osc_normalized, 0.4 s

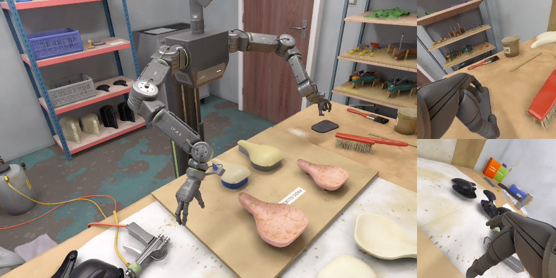R 539 -545 156, 14 -6 -99, 8 -99 7, 81, tips 13 -10 103, 20 88 105, 5 90 105, -8 34 55, -18 33 50. L 550 431 137, 39 -1 -92, -9 -100 -2, 31, tips 12 -9 91, 13 -69 92, 5 -36 62, -8 -34 56, -18 -33 50. Base. Camera 1064 -960 831, -62 60 -51, 72 69 -6

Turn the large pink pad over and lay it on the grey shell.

[0.000, 0.000, 0.000, 0.000, 0.000, 0.000, -1.00, 0.000, 0.000, 0.000, 0.000, 0.000, 0.000, 0.000, 0.000, 0.000, 0.000, 0.000, 0.000, 0.000, 0.000, 0.000, 0.000, 0.000, 0.000, 0.000, 0.000, 0.000, -0.95, 0.002, 0.113, 0.064, 0.037, -0.092, 0.063, -0.001, -0.290, 0.251, 0.000, 0.000, 0.000, 0.000, 0.000, 0.000, 0.000, 0.000, 0.000]
